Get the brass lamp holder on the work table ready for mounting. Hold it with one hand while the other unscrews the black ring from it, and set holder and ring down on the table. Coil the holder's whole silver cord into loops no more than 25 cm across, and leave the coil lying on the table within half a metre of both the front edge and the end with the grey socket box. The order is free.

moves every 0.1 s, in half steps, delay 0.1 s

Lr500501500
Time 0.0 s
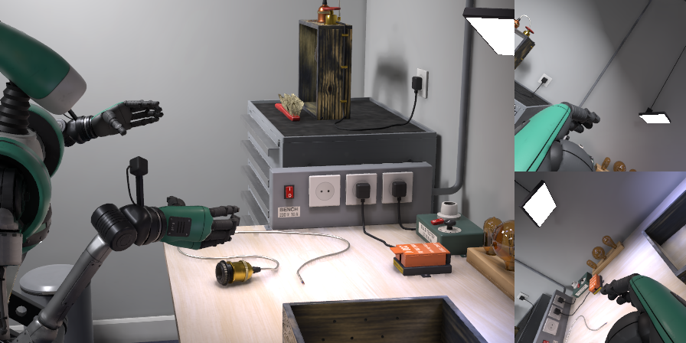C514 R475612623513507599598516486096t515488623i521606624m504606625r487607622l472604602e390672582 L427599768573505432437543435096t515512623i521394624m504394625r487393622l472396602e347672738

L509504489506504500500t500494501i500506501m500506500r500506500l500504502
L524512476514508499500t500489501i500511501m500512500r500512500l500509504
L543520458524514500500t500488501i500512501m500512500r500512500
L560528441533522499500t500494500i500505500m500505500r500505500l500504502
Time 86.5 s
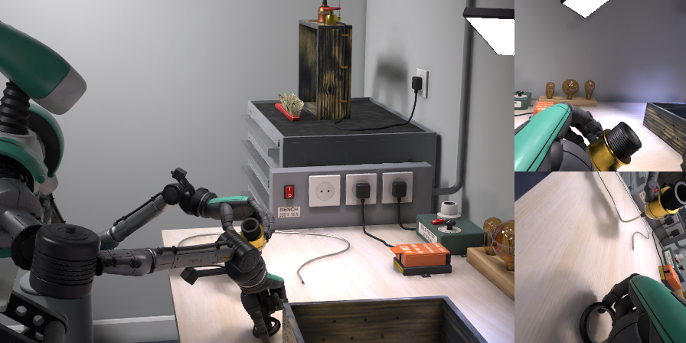C514 R505674628529596497510501599031t515514625i515575625m507544566r490542559l479540554e428613551 L497647681539557427410538482040t517481624i521427626m505425625r488432622l472430609e387672735

Rt500490500i500516500m500500505r500499504
Rt500492500i501516500m500500506r500499505
Ri501511499m500500505r500499505l500500502
Ri500501500r500500502
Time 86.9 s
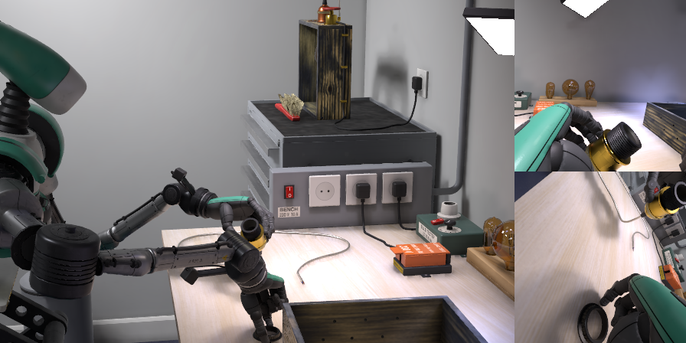C514 R505674628529596497510501599047t515505625i515590625m507543571r491541562l478540556e428613551 L497647681539557427409538482040t516481624i521427626m505425625r488432622l472430609e387672735

Ri500496500m500500502r500500502l500500502
hold
Rl500500501
hold
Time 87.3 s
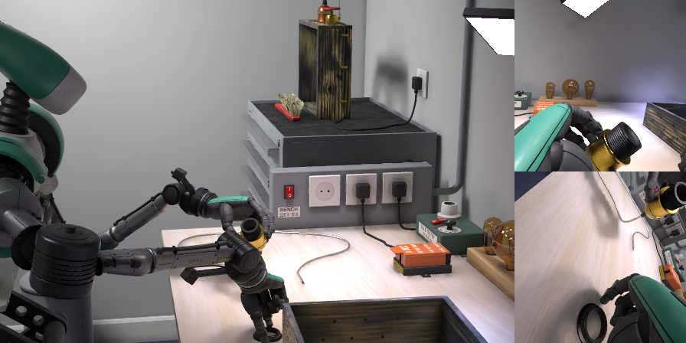C514 R505674628529596496510501599048t515504625i515590625m507543574r491541566l478540559e428613551 L497647681539557427409538482040t516481624i521427626m505425625r488432622l472430609e387672735

Rl500499501
Rl501499501
R499490502
R498470499
R501444496 L504496495t500480496
R504418490 L514486481502498501500e524492500
R505400483503506500500 L529476464500494503500e550482501
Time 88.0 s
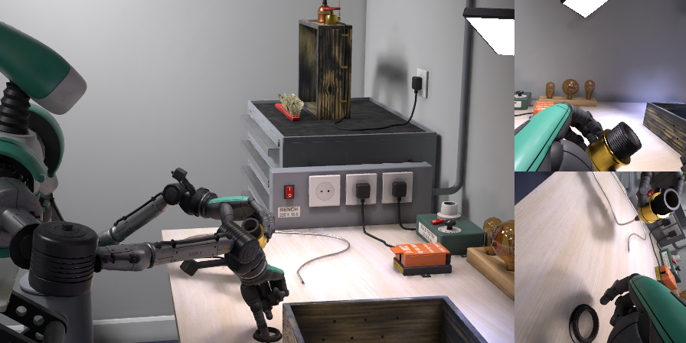C514 R505668627529596496510501599048t515504625i515590625m507543574r491540566l479539559e428611551 L498646681539557427410538482040t516481624i521427626m505425625r488432622l472430609e387672735

R508398470508516499500 L546466447502492504500e572470500
R511402457514526499500 L557460435503492505500e589458496
R515410444517532499500 L561454431505490504500e596446494
R517422429517534499500 L562454432505490504500e596436491
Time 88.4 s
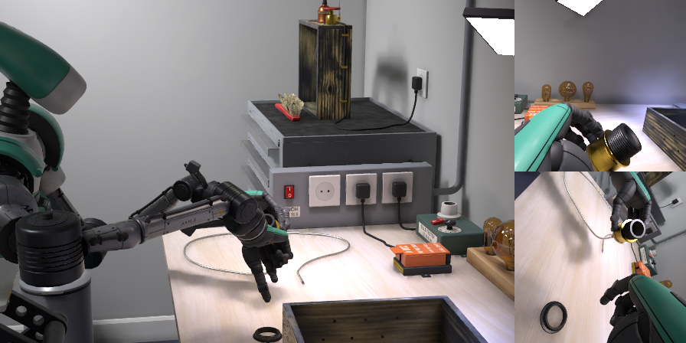C514 R506646621530596499521494598048t515504625i515590625m507543574r491540566l479539559e423606547 L507640670540559430409536478040t515481624i521427626m505425625r488432622l472430609e402666734

R519434418517534499500 L562454435503490505500e594426487
R521448409517532499500 L565452438503490505500t503479495i500513497e590414483
R524462404515530498500 L569452443505490507500e582408471
R522474408514528499500 L572450449505490507500e568412448
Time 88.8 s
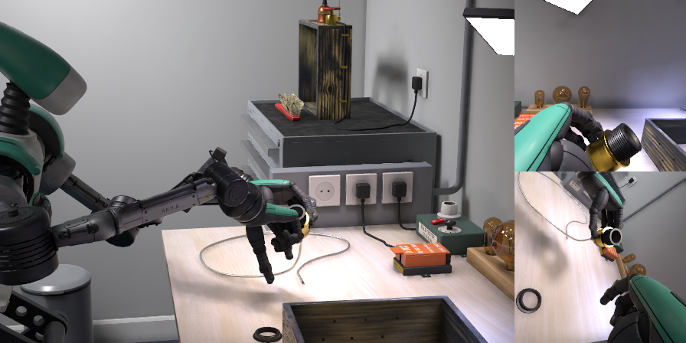C514 R510632604530595504544482588048t515504625i515590625m507543574r491540566l479539559e414604542 L521631656543563435410533473040t515481624i521427626m505425625r488432622l472430609e422650732

R518484428511520499500 L577452455506492508500e559408440
R511492454506512500500 L579456474508494509500e552392456
R506498478501506498500 L580462509508496509500e543386482
L572468545508498509500e529394504
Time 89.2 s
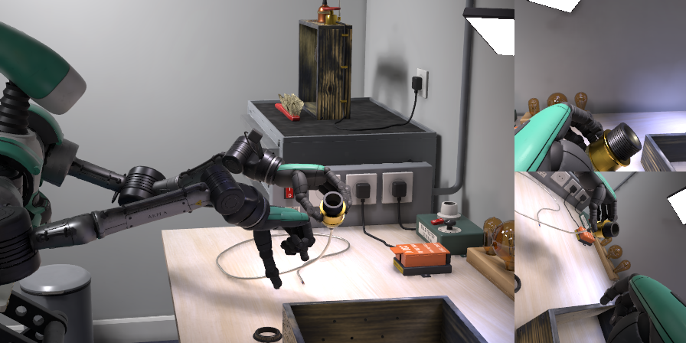C514 R514628589532594507557475578048t515504625i515590625m507543574r491540566l479539559e409603540 L537622647542569441409529470040t515481624i521427626m505425625r488432622l472430609e435630721

L555480577506500508500e514424526
L539490595505502507500e505460537
L526500600505504507500e497486540
L519506599503504505500e496496541
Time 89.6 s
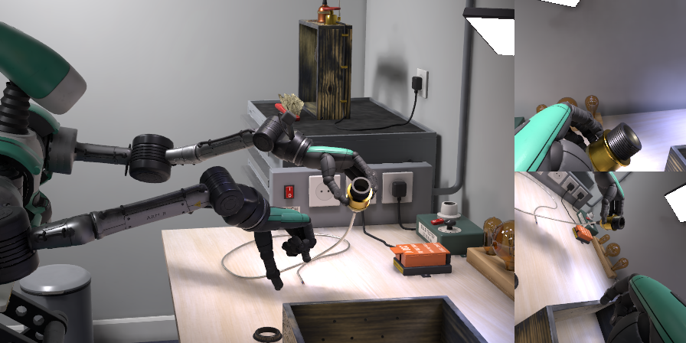C514 R515628588532594507557474578048t515504625i515590625m507543574r491540566l479539559e408603540 L550618664536575445407524471040t516481624i521427626m505425625r488432622l472430609e439613727

L513508600502502504500e493500544
L508512600502500504500e492504546
L505512600503498503500
L502512600502494501500
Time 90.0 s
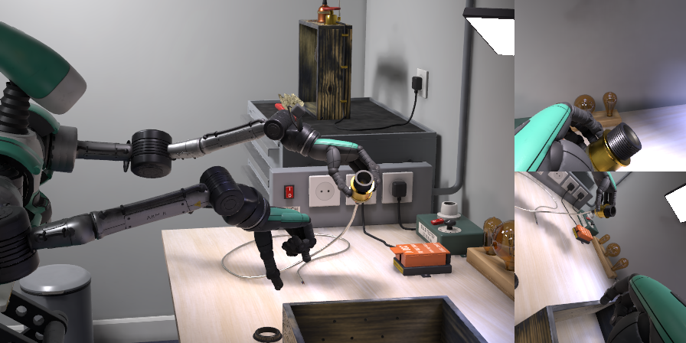C514 R515628588533594507557474578048t515504625i515590625m507543574r491540566l479539559e408603540 L553620682533577445406522473040t516481624i521427626m505425625r488432622l472430609e438613734

L499510598499490502500
L496512598497486500500
L494512598498484499500
L489510597498478499500
